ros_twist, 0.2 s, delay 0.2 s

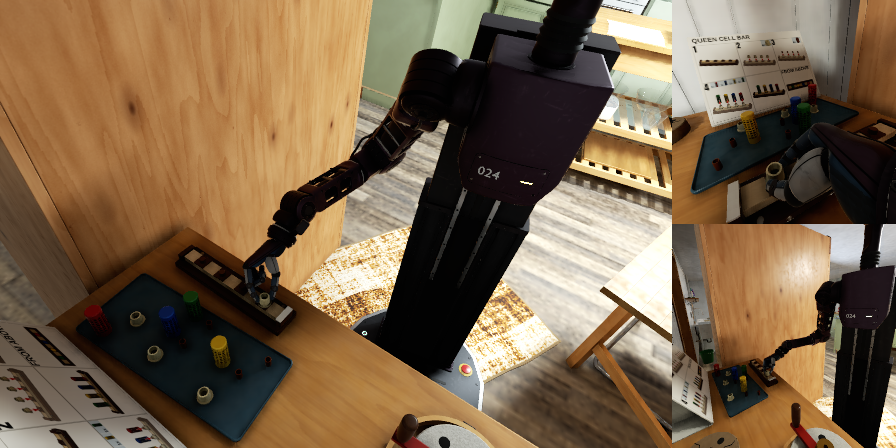R 308 -373 46, 61 41 -68, 56 -83 0, 8, tips 14 23 104, 13 51 105, 5 37 53, -9 36 47, -18 35 43. Base. Camera 742 -116 739, -70 -19 -69, -34 94 8

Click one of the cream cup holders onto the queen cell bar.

twist: {linear: {x: -0.004, y: 0.000, z: -0.004}, angular: {x: 0.00, y: 0.00, z: 0.00}}
gripper: {position: 0.000}
thumb: {thumb_x: -0.002, thumb_y: -0.012, thumb_z: 0.007}
index: {index_x: -0.003, index_y: 0.011, index_z: 0.005}
middle: {middle_x: 0.000, middle_y: 0.000, middle_z: 0.000}
ring: {ring_x: 0.000, ring_y: 0.000, ring_z: 0.000}
little: {little_x: 0.000, little_y: 0.000, little_z: 0.000}
cmd_vel: {linear: {x: 0.000, y: 0.000}, angular: {z: 0.00}}
